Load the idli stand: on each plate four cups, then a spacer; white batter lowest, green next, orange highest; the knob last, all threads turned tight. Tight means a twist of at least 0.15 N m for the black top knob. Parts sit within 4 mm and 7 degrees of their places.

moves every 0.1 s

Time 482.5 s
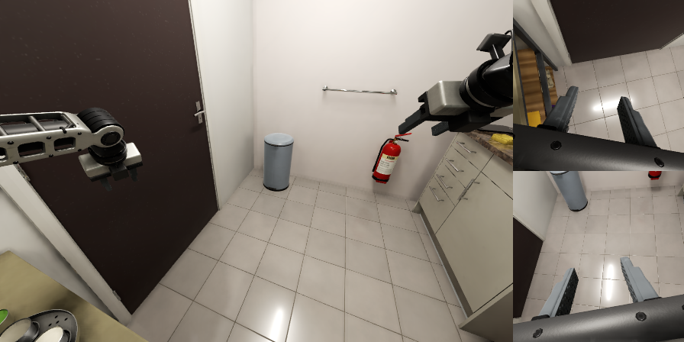C531 R590534351508571570599500488057e625534267 L406577361465587536572500570053e396519276

L492504497500499500500
L483509493500497500500
L472516488500495500500
L464520485500494500500
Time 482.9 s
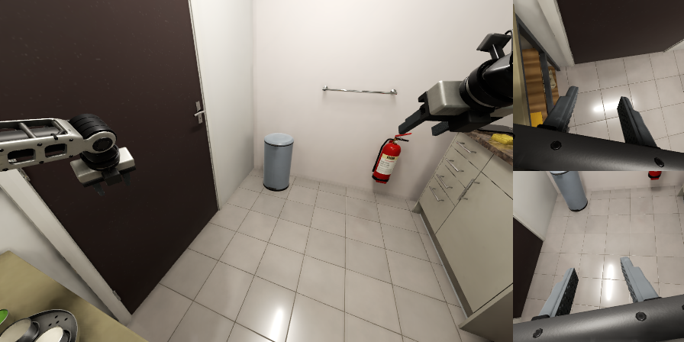C531 R590534351508570570599500488057e625534267 L399580358464587534569500573053e393521273

L457523483500493500500
L454525482500493500500
L452525482500492500500e486510483
L451525482500492500500e489509487
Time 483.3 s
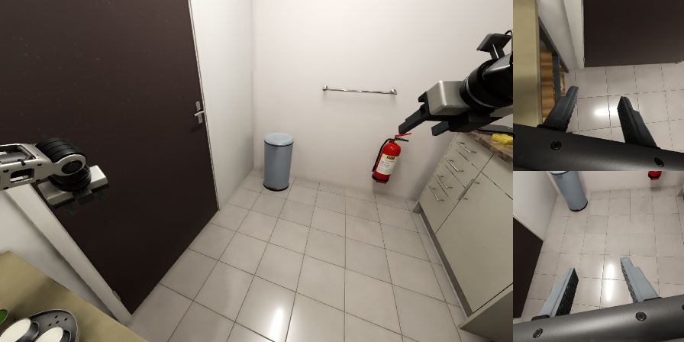C531 R590533351508571570599500488057e625534267 L380591351461587530560500580053e386526266

L451525483500492500500e491510489
L452526483500492500500
L453525480500492500500
L453524477500493500500
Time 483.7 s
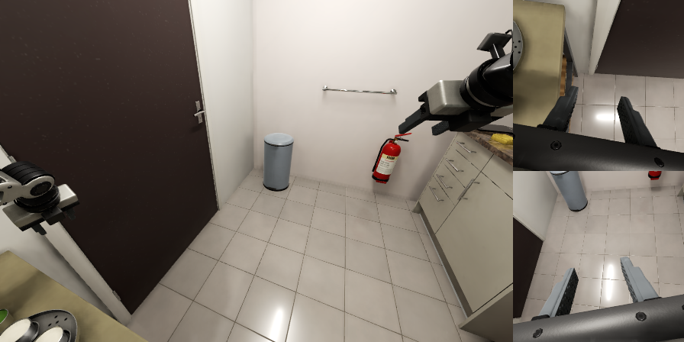C531 R590533351508570570599500488057e625534267 L359601343457587525551500586053e383530261

L455523473500493499500
L457522469500494499500
L459520466500495500500
L461519464500495500500e491506481
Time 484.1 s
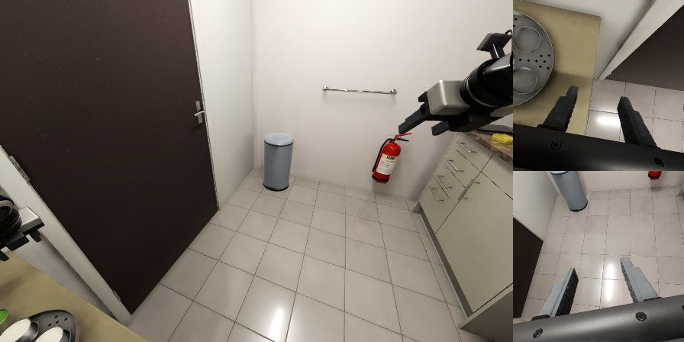C531 R590533351508570570599500488057e625534267 L341611330456587521542499591053e379535253

L462518462499495500500e493504481
L463517460500495500500e493503479
L465516458500496500500
L466515457500495501500
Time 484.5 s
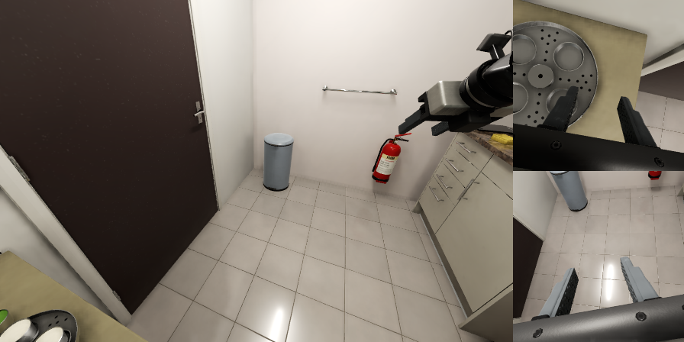C531 R590534351508570570599500488057e625534267 L325619313455587518536500593053e375537245

L470512460500495501500
L475510464500495501500
L482507472
L488504481500498501500
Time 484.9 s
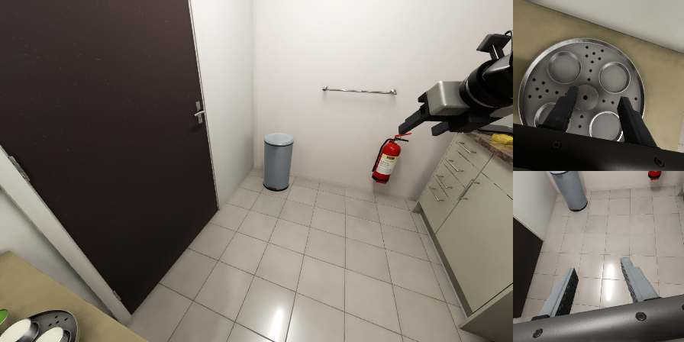C531 R590534351508571570599500488057e626534267 L314623298453587515530500595053e374539237

L494501491
L498501498500499500500
hold
hold
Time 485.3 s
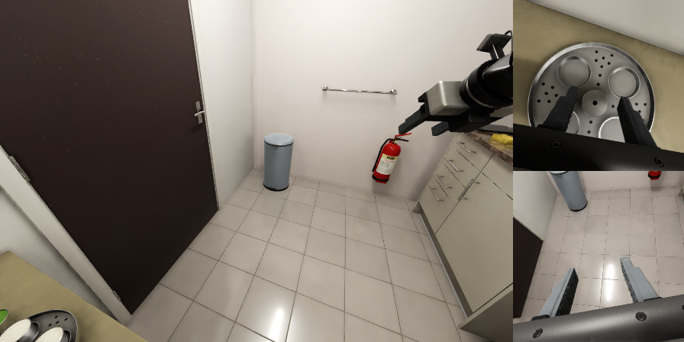C531 R590534351508571570599500488057e625534266 L312623295452587514529500596053e373539236

hold
L501507500
L501515499
L500518499
